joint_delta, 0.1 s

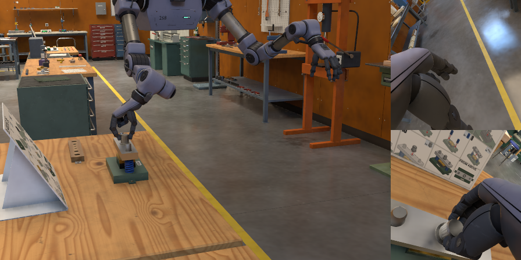R joints 31 7 54 -28 -99 111, 515 -438 136, 1 0 -100, -44 -90 -1, 21, tips 15 28 124, 22 65 125, 5 64 125, -12 43 56, -28 40 51. L joints 26 26 93 25 -82 1, 592 425 293, 0 0 -100, -100 0 0, 96, tips 15 12 123, 26 -105 124, 5 -106 125, -16 -106 122, -40 -102 103. Torso joints 686. Base. Camera 2068 -1019 571, -85 47 -25, 49 87 -1

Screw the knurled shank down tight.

R615509310578448730485t503511498i500495499m500496499r500499501l500500500 L501500499501499500500 B500500500
